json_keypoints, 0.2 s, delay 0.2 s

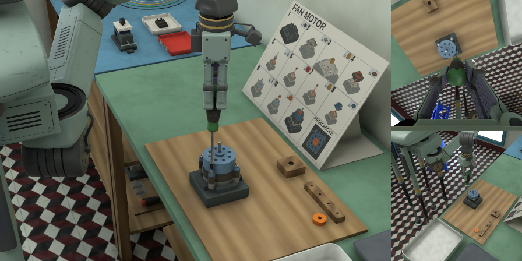R 542 -30 283, 0 0 -100, -39 -92 0, 31. Base. Camera 122 -944 864, 32 77 -55, 92 -38 0
{"arm": {"points": [542.2, -29.4, 402.6, 552.0, -6.4, 282.5, 532.2, -53.3, 282.7]}, "base": [0.0, 0.0, 0.000]}

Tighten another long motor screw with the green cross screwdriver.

{"arm": {"points": [542.9, -27.1, 403.2, 531.4, -9.4, 283.3, 553.0, -45.4, 283.2]}, "base": [0.1, -0.1, 0.000]}
